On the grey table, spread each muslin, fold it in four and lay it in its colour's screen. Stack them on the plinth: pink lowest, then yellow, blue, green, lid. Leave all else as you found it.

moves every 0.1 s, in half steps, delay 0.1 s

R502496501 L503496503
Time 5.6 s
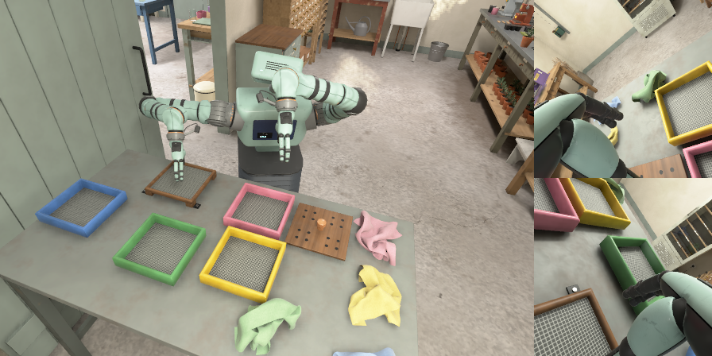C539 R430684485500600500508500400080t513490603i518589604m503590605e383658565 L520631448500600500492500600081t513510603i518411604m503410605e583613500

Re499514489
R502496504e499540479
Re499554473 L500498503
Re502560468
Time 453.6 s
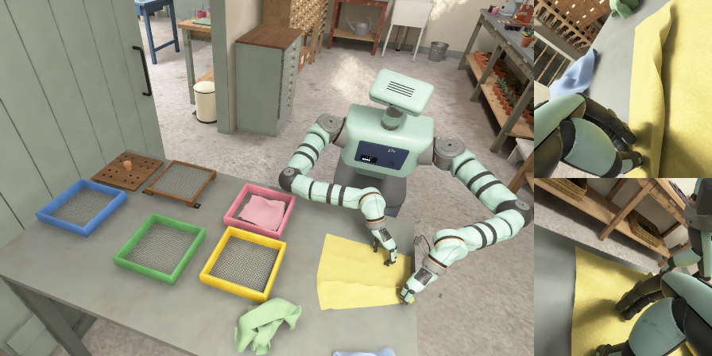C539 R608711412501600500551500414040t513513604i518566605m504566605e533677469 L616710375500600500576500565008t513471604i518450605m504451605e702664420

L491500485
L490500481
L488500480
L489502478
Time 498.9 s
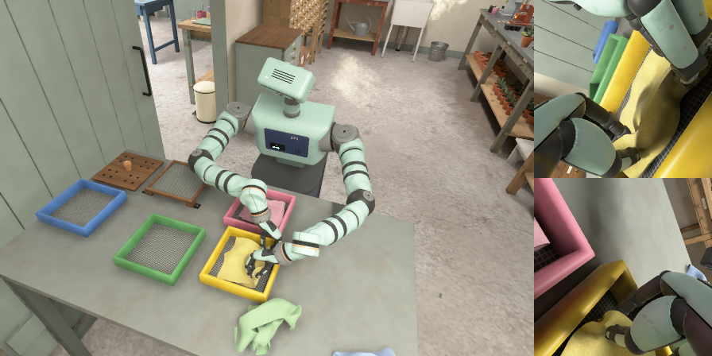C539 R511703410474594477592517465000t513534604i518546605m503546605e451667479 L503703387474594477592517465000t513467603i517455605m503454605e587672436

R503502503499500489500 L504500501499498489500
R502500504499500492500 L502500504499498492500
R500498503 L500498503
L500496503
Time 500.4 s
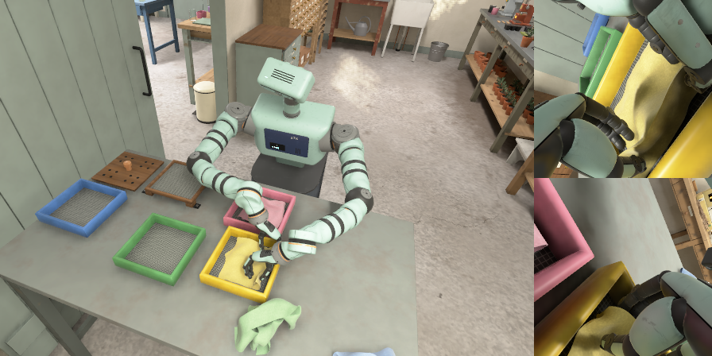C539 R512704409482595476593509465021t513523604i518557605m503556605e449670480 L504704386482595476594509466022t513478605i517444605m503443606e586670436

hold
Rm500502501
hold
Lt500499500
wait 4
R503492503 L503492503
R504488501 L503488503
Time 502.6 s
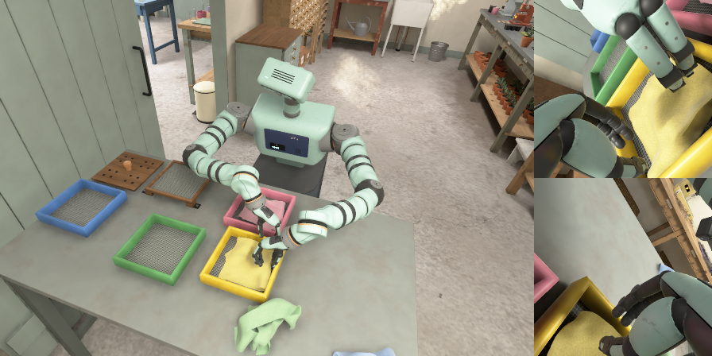C539 R509688413489598484586501450022t513522604i518557606m503557605e444662482 L513688388491598481598505479022t513478605i517443606m503444605e594659435

R454478525506532492500 L528476520508478499500
R454478525508532491500 L527478517510478498500
R453476523508532491500 L527476517510478498500
R453478523506532489500 L528478520508478499500
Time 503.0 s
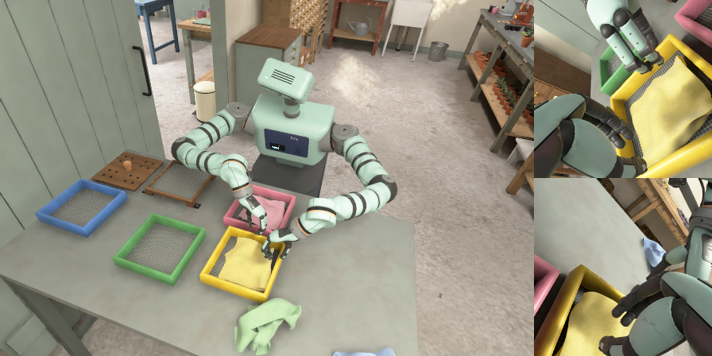C539 R498684418493599491571499430022t513522604i518557606m503557605e434658488 L519684392495599487600505497022t513478605i517443606m503444605e603655436

R454478525505532491500 L529478518508478499500
R456478526506530492500 L527478517508480499500
R464482519505522494500 L521480515507484498500
R476486514504516495500 L514486511506488499500
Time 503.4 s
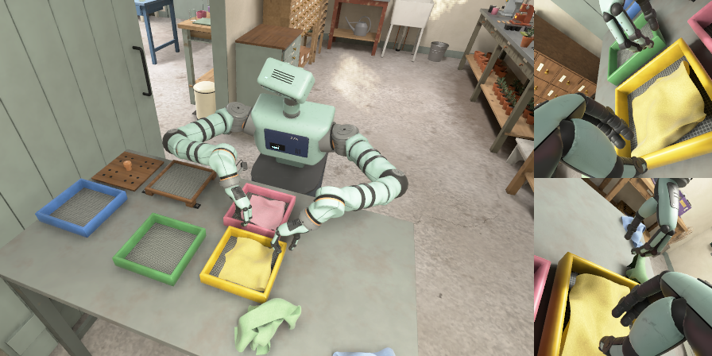C539 R489680423498600495555497416022t513522604i518557606m503557605e426655494 L525680395497600491599504512022t513478605i517443606m503444605e610651438

R488492508 L506492505
R497496503
hold
R500496503500500500500
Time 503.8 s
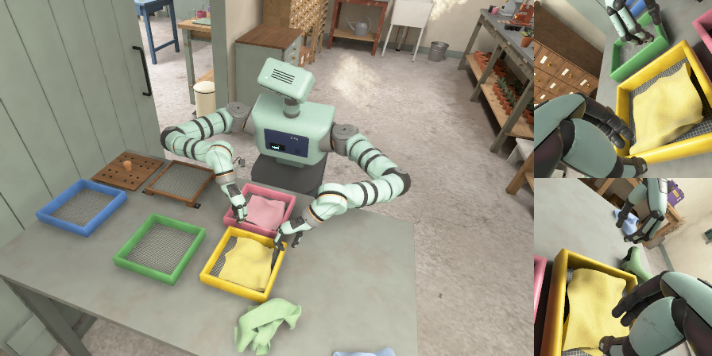C539 R488680424499600496551498414022t513522604i518557606m503557605e425654495 L526679396497600493599504515022t513478605i517443606m503444605e610651439

R500496503
hold
L500498503500498500500t500502500i500498500m500498501
R499496504500502500500 L496502502501490498500t500508500i500493500m500493501
R498496506501504498500 L489506501501482498500t500513500i500487500m500487500
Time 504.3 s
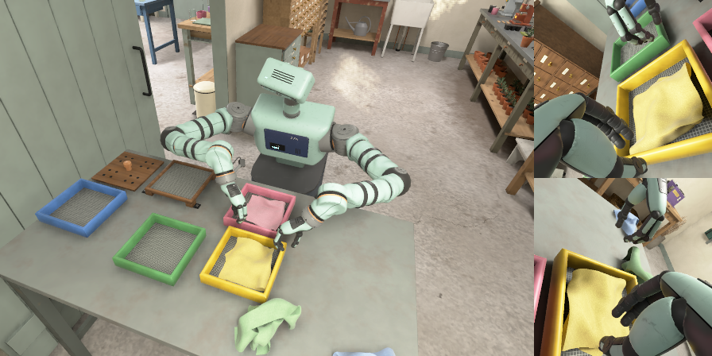C539 R488679424499600496551498414022t513522604i518557606m503557605e425654495 L525680396498600493599504516023t513478605i517443606m503443605e611651439

R497494510501504498500 L482512500502472501500t500517500i500484500m500485500
R496492512500506500500 L477518500502466501500t500518500i500482500m500483500
R496492512502506501500 L474518500503464500500t500514499i500486499m500486499
R496494512503506500500 L474518500503462500500t500509499m500491499
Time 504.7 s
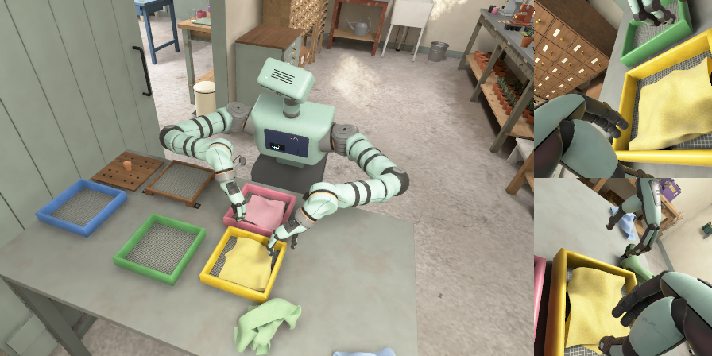C539 R487679425499600497548498412022t513522604i518557606m503557605e424653496 L521683395499600495593503538060t513497605i517424606m503425606e609650438

R494494511501506498500 L477518500503460500500
R496492512501506498500 L477518500502462501500i500499500
R496492512501506498500 L476518501502462501500
R496492512503506500500 L476518501503462500500
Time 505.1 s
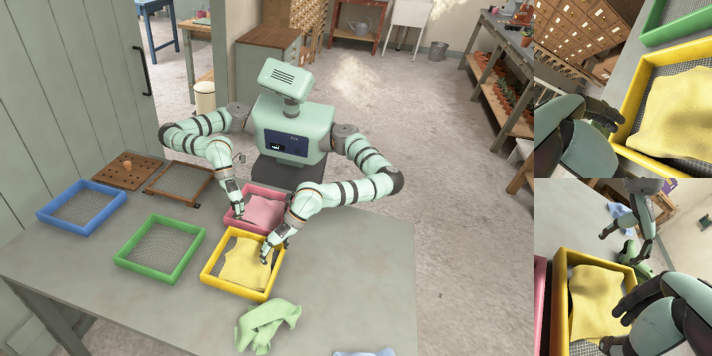C539 R486678428500600499543499410022t513522604i518557606m503557605e422651498 L515689395500600498575501566072t513503604i517418605m503419605e603648437

R496494512503506500500 L476518498503462500500
R496494512500506500500 L477518500502462501500
R498494509500506500500 L482520500502468501500
R499494507 L487526503500476500500
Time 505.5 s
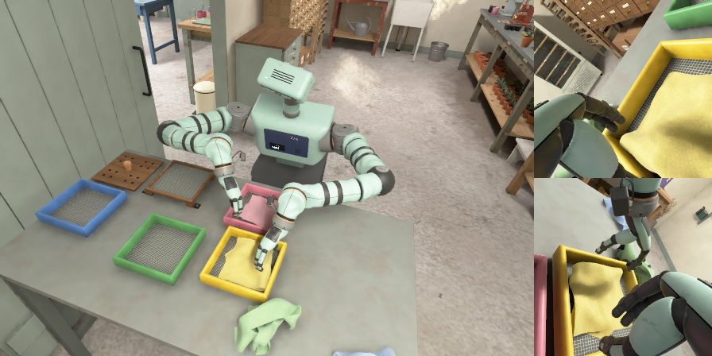C539 R485677430500600499539499408022t513522604i518557606m503557605e422650499 L511693394501600500556500583072t513503604i517418605m503419605e596648436

L492530504500482500500
L493530505500486500500
L496528505500490500500
L499524504500494500500e488512498
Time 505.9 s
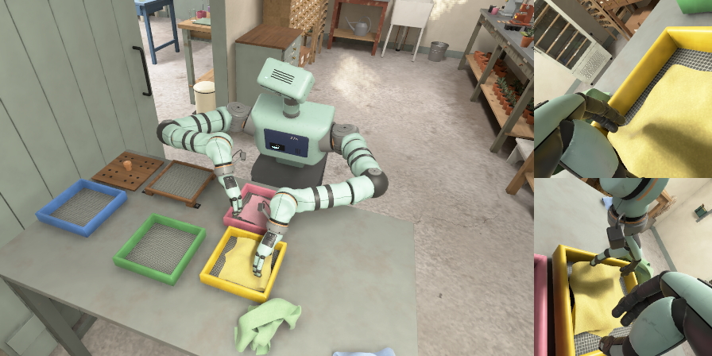C539 R485677430500600500538500408022t513522604i518557606m503557605e421650499 L509700395501600500545499589072t513503604i517418605m503419605e592650436

L500520503e490508500
L500518503
L500516503
L502516501500498500500
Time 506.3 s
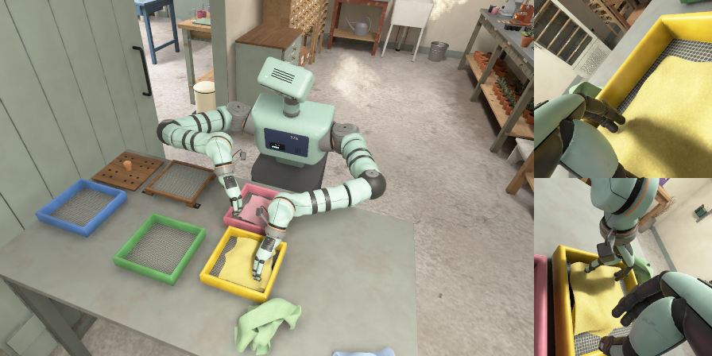C539 R485677430500600500539500408022t513522604i518557606m503557605e421649500 L508705395501600500543499590072t513503604i517418605m503419605e591651435

L502512501
L502508501
hold
hold
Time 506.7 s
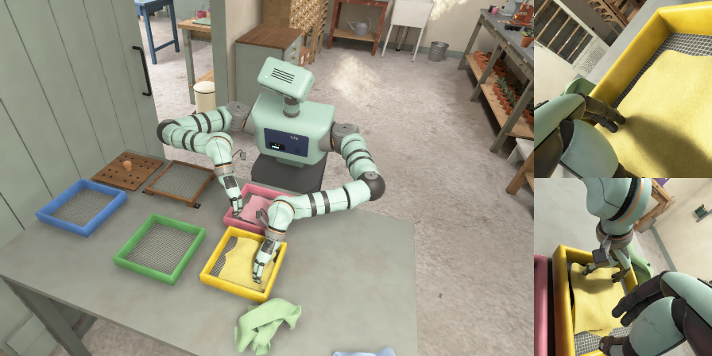C539 R485677430500600500539500408022t513522604i518557606m503557605e421649500 L508708395501600500543500590072t513503604i517418605m503419605e590653435

Lm501499501
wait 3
L500502503m500499501
R501498498
hold
hold
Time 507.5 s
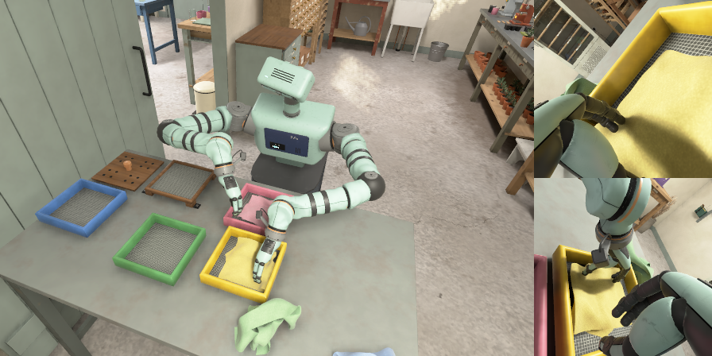C539 R485677430500600500539500408022t513522604i518557606m503557605e422650499 L508708395500600500542500591072t513503604i517418605m504418605e590653435

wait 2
L500494503t500494500i500506500m500505500
L502486501
L502474501
L500464503500502500500t500497500m500501500
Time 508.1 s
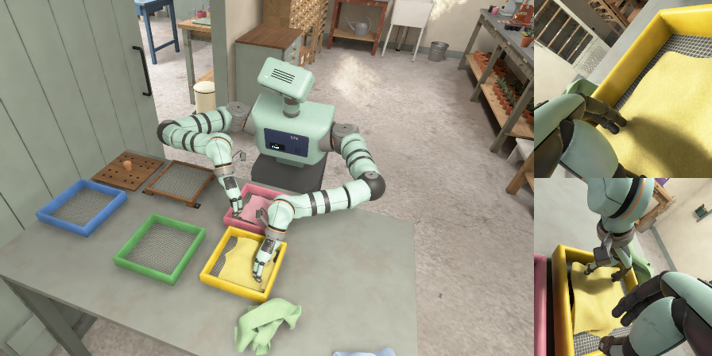C539 R485677429500600500539500408022t513522604i518557606m503557605e422650499 L508706394501600500543500590063t513498604i517423605m504422605e590653435

L502462504t500499500m500501500
R502496504 L503464503m500501500
L510464500502508501500
L517462501502516501500
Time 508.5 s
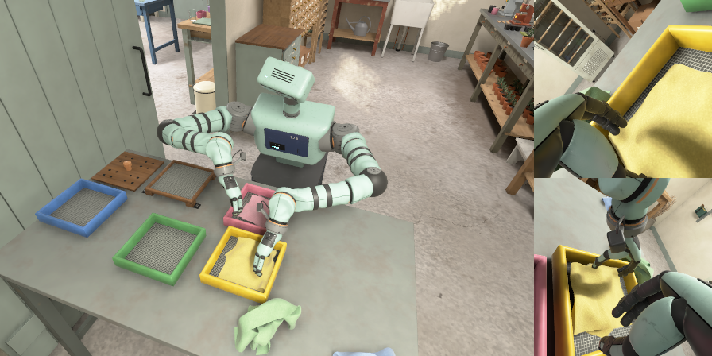C539 R485677430500600500539500408022t513522604i518557606m503557605e422649499 L509699395500600500544500590060t513497604i517424605m504424605e591649436

L527462501500522500500
L534462502500528500500
L536460503500530500500
L536460503500530500500
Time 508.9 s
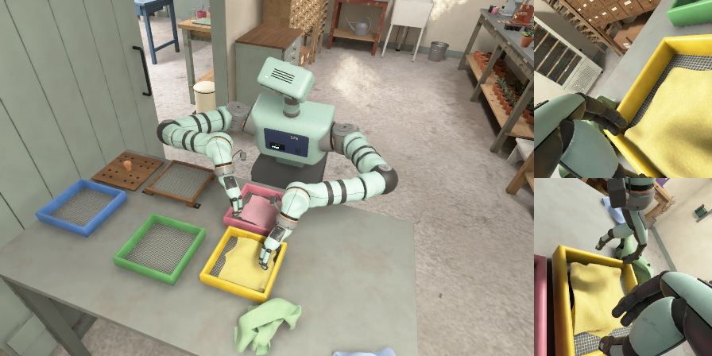C539 R485677430500600500539500408022t513522604i518557606m503557605e422649499 L515691394500600500560500580060t513497604i517424605m504424605e599647437

L536462503500532500500
L534462502502532501500
L534462502502530501500
L534462502500528500500
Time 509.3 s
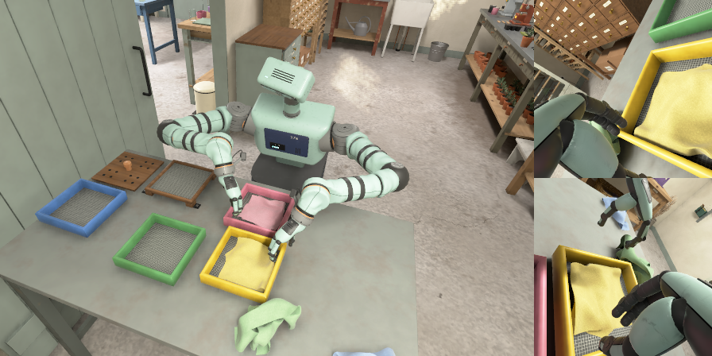C539 R485677430500600500539500408022t513522604i518557606m503557605e422650499 L523682395500600500579500561060t513497604i517424605m504424605e609646439

L527468501500524500500
L519478502500516500500
L510490503501508498500
hold
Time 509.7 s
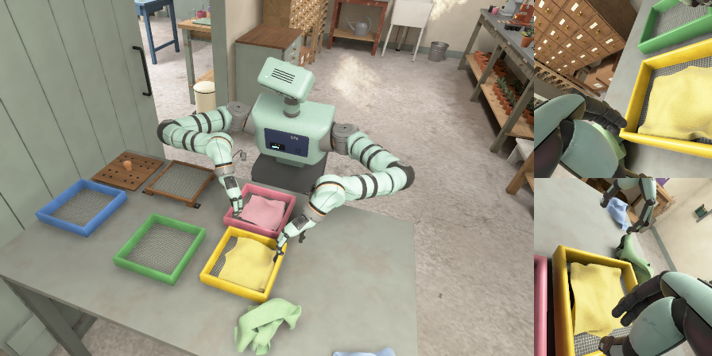C539 R485677430500600500539500408022t513522604i518557606m503557605e422650499 L528677395500600500586500550060t513497604i517424605m504424605e612645440

L499496502500500500500
hold
hold
hold
B500502500
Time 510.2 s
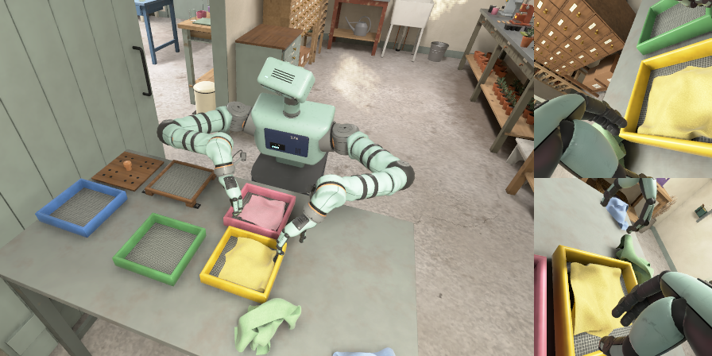C539 R485677430500600500539500408022t513522604i518557606m503557605e422650499 L528677394500600500586500550060t513497604i517424605m504424605e612645440

B500508500
B500517500
B501527500
B501535500
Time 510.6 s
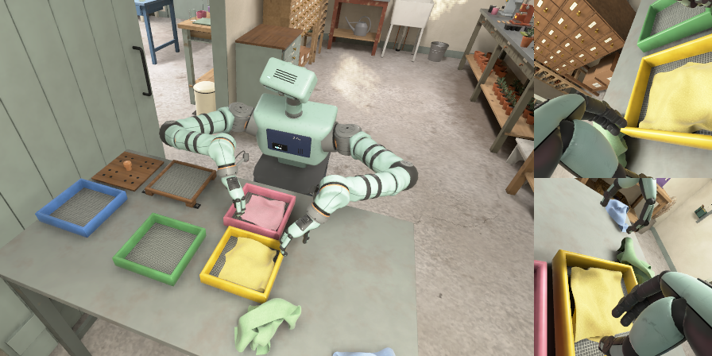C539 R489677428501600500539499408022t513522604i518557606m503557605e425650498 L532677393500600500586499550060t513497604i517424605m504424605e616645439

B500543500
B500550500
B501556500
B501561500
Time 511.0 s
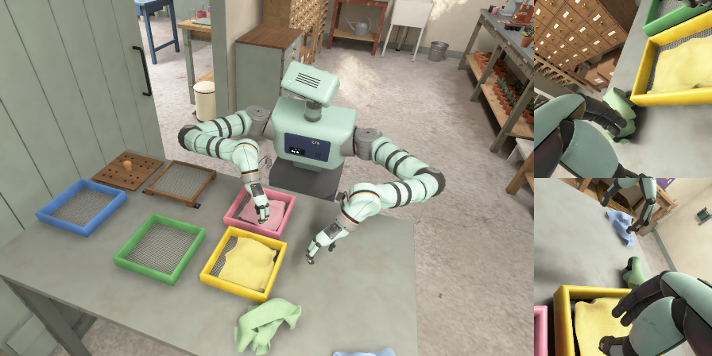C539 R508677421500600500539500408022t513522604i518557606m503557605e442649492 L551677386500600500586500550060t513497604i517424605m504424605e633645433

B501565500
B501567500
B501568500
B501568500
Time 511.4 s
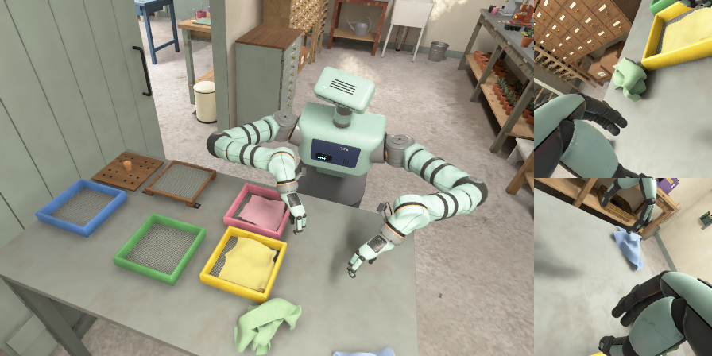C539 R536677411500600500538500408022t513522604i518557606m503557605e469650482 L579677376500600501586500550060t513497604i517424605m504424605e659645423

B501567500
B501563499
B501559500
B501554500
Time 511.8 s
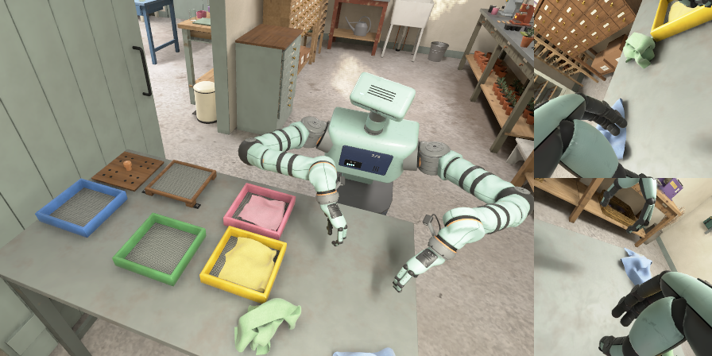C539 R563677401500600500538500408022t513522604i518557606m503557605e496650472 L606677366500600501586500550060t513497604i517424605m504424605e687645413

B501548500
B500541500
B500533500
B500524500
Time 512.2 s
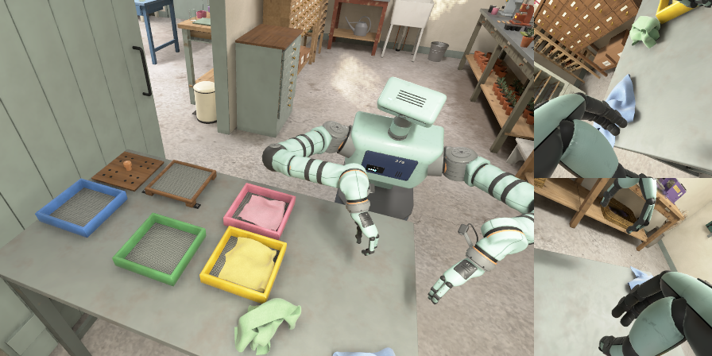C539 R582677394500600500538500408022t513522604i518557606m503557605e516650465 L625678359500600501586500550060t513497604i517424605m504424605e707645406

B500515500
hold
hold
hold
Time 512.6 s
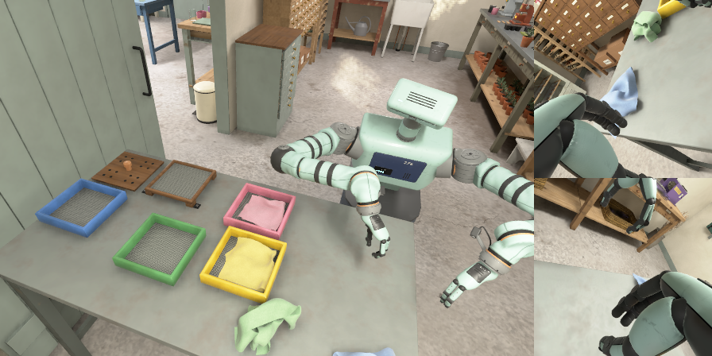C539 R587677393500600500538500408022t513522604i518557606m503557605e523650463 L630677357500600501586500550060t513497604i517424605m504424605e714645403

hold
hold
hold
hold
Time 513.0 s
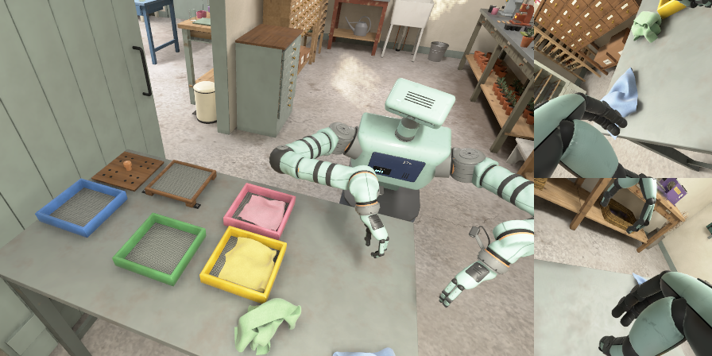C539 R587677393500600500538500408022t513522604i518557606m503557605e523650463 L630677358500600501586500550060t513497604i517424605m504424605e714645403

hold
R491496492t500497500i500503499m500503500 L494496498t500497500i500504500m500503500
R481496479497502500500t500492500i500508499m500509500 L491496492497498500500t500495500i500506500m500508500
R472498467496504502500t500492500i500509499 L487496484496496502500t500495500m500510500
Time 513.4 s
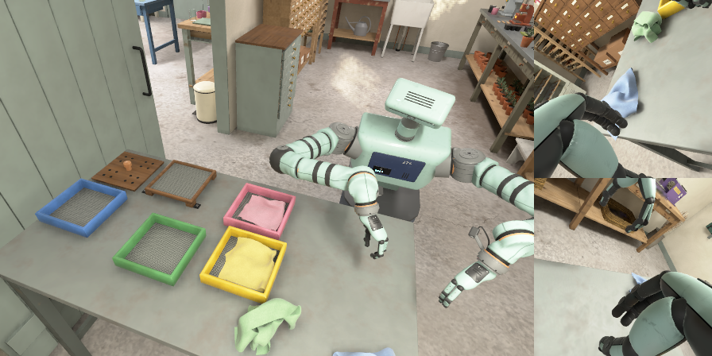C539 R585677391500600500538500408024t513521604i518558605m503558605e523650463 L629677357500600500586500550058t513496604i517426605m504425605e713645403

R466498459496506502500i500507500 L482496481496496502500t500495500i500506500m500505500
R463498457494506501500t500497500 L481496482496496502500t499495500i500505500m500504500
R463496457494506501500 L482496481493496502500t499495500
R463496457494506501500 L482496481493496502500t500497500m500502500
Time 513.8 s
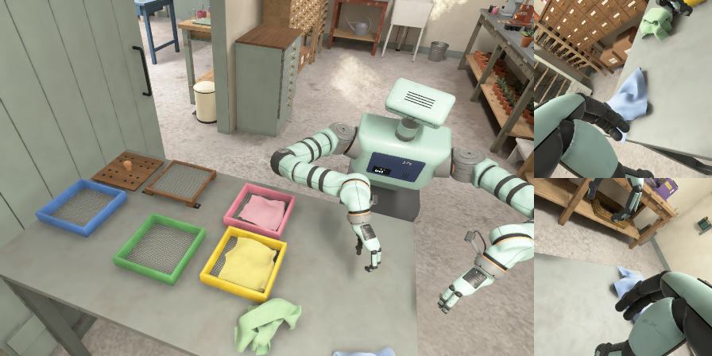C539 R576677381499600497534497406039t513514604i518566605m503565605e525652461 L624677352498600497585503553043t513489604i517433605m504433605e708646401

R464496455495506503500 L482494481494496501500t500493500i500504500m500504500
R464496455495506503500 L482496481496496502500t500499500i500501500m500501500
R463496457493504502500 L482496481495496503500
R463498457493506502500 L482496481493494502500m500498500
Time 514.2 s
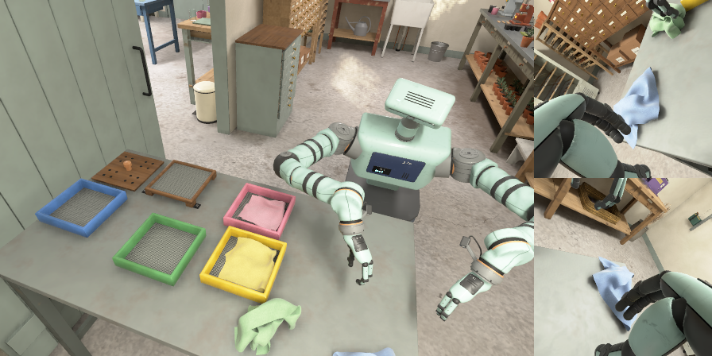C539 R569677371498600494531495405039t513513604i518566605m503565605e527653459 L621677347497600494583505555037t513485604i517435605m504436605e704646400

R466496459494506501500 L481496482
R472496467494504501500 L486496486496498502500
R482496478 L491496492496498502500
R492496491 L497496497
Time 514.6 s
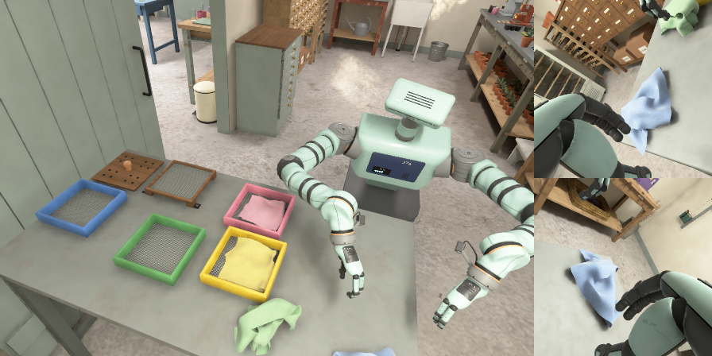C539 R561677362497600491528492404039t513513604i518566605m503565605e530654455 L617677343497599491581508557040t513487604i517435605m504434606e699647399

R500496500499502502500
hold
hold
hold
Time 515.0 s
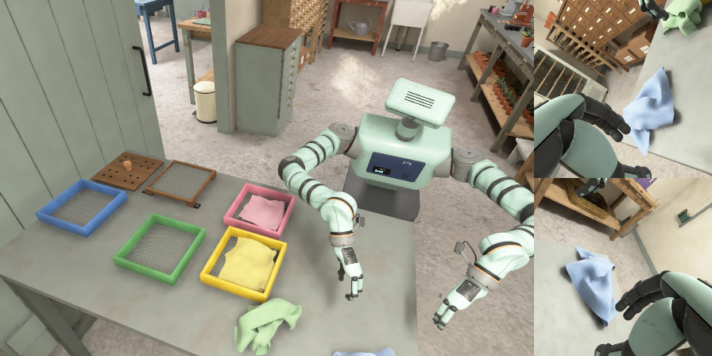C539 R561677362496599490527492404039t513513604i518566605m503565605e530654455 L617677342496599490581509558040t513487604i517435605m504434606e698647399

hold
hold
R502496504 L503498503
hold
L502496501
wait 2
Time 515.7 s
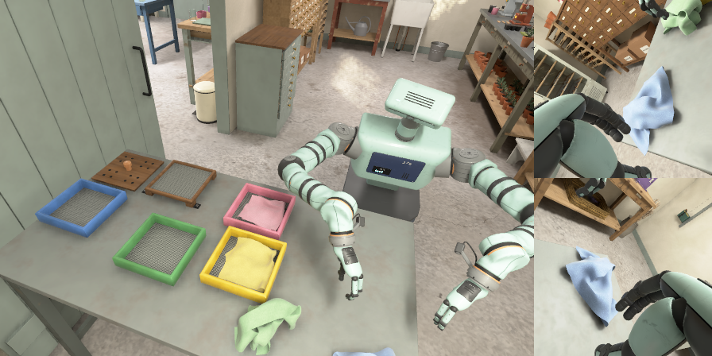C539 R561677362496599490527492404039t513513604i518566605m503565605e530654455 L617677342496599490581509558040t513487604i517435605m504434606e698647399

R499502494497502497500 L497508500496506502500
R494512485494506495500 L494518495489512504500
R488522477491510495500 L492530491484518507500
R486526470489514494500 L489538488481524508500
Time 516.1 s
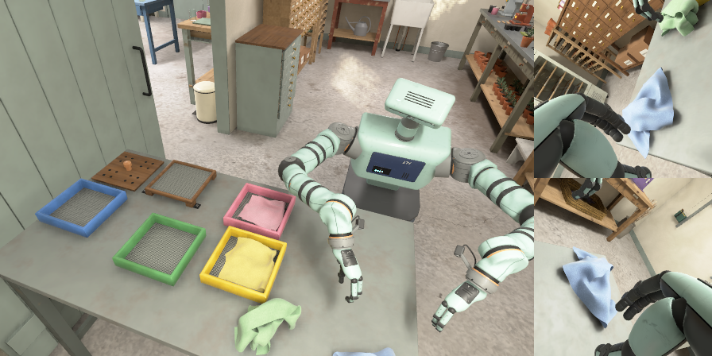C539 R561678360498599488525489404039t513513604i518566605m503565605e531655455 L616679341495599487584512553040t513487604i517435605m504434606e699650399

R485528467489514491500 L487540487480526509500
R485528467486514491500 L489542486480526509500
R484528469486514491500 L489542486480526509500
R486526470488514493500 L487538487481524510500
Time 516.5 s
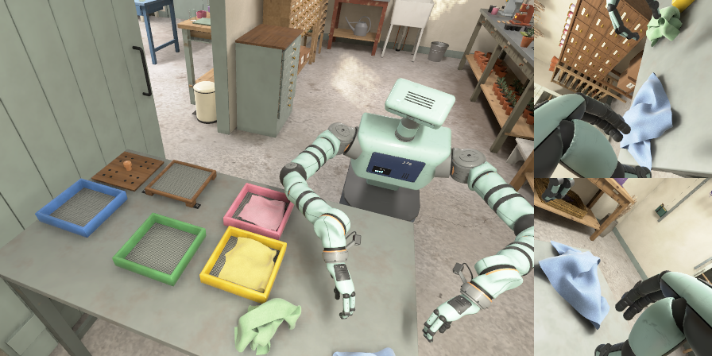C539 R557686351503598479512479403040t513513604i518566605m503566605e533662453 L612690337483595473592525531040t513487604i517435605m504434605e700663399

R490520477489510494500 L492530491485518509500
R494512485493508497500 L494520495488512506500
R497504495 L497508500493506502500
hold
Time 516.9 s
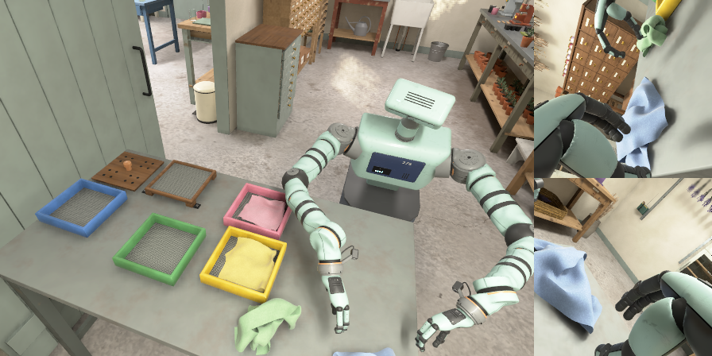C539 R555690346505596473505473404040t513513604i518566605m503566605e535665452 L610696334475591467593532517040t513487604i517435605m504434605e699669399

hold
L500496503
hold
hold
hold
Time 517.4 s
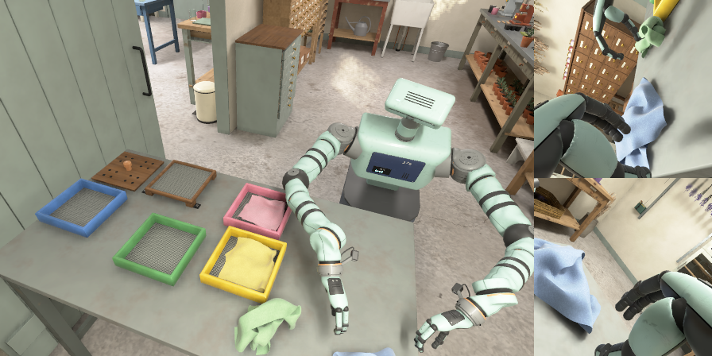C539 R555691346505596473504473404040t513513604i518566605m503566605e535665452 L610696334474591466593533516040t513487604i517435605m504434605e698669399

Le486522501
Le477546507
L500498503e468558510
Le463558511
